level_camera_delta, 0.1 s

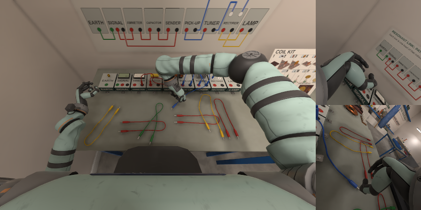R 107 494 325, 0 100 0, 73 0 -68, 11, tips 14 22 90, 14 56 91, 6 37 63. L -290 377 328, 65 0 76, 76 0 -65, 11, tips 15 -23 90, 14 -57 91, 5 -37 62. Base. Head 0 55. Camera 576, 0 87 50, 100 0 0

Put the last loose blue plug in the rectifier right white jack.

R500506500500500500501t500501500i499500500m500500500 L500500500500500500501t500500500i499499500m500500499 B500500500 E500499
